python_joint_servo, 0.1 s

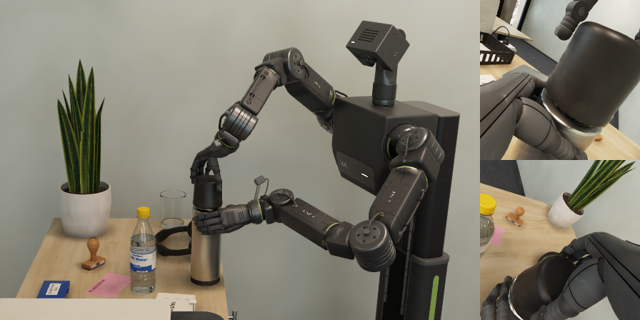R joints 130 -16 -144 68 125 -80 120, 565 -7 276, 0 0 -100, 43 -90 0, 74, tips 14 -6 104, 19 80 105, 3 82 105, -11 79 102, -23 73 92. L joints 49 32 -74 114 -16 -62 150, 562 -9 182, 55 -76 -34, -82 -56 -7, 70, tips 12 4 105, 17 -81 106, 4 -78 106, -10 -78 103, -23 -79 90. Torso joints 785. Camera 1202 1674 851, -38 -88 -27, -92 39 4
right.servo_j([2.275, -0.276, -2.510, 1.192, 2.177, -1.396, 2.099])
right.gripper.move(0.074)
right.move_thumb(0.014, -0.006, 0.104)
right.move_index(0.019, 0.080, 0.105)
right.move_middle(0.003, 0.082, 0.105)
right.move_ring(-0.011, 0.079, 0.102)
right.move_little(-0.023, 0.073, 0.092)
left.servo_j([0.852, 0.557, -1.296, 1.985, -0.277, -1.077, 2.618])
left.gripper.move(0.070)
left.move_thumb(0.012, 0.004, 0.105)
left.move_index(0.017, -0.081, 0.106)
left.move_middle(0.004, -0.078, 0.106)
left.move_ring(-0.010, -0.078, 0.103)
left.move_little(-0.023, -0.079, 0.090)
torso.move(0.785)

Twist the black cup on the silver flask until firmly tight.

right.servo_j([2.295, -0.158, -2.401, 1.367, 1.964, -1.276, 2.007])
right.gripper.move(0.081)
right.move_thumb(0.013, -0.016, 0.100)
right.move_index(0.018, 0.094, 0.102)
right.move_middle(0.003, 0.093, 0.103)
right.move_ring(-0.011, 0.092, 0.101)
right.move_little(-0.023, 0.090, 0.084)
left.servo_j([0.852, 0.555, -1.297, 1.982, -0.277, -1.076, 2.618])
left.gripper.move(0.055)
left.move_thumb(0.013, -0.037, 0.103)
left.move_index(0.017, -0.062, 0.108)
left.move_middle(0.003, -0.061, 0.104)
left.move_ring(-0.009, -0.069, 0.103)
left.move_little(-0.023, -0.080, 0.090)
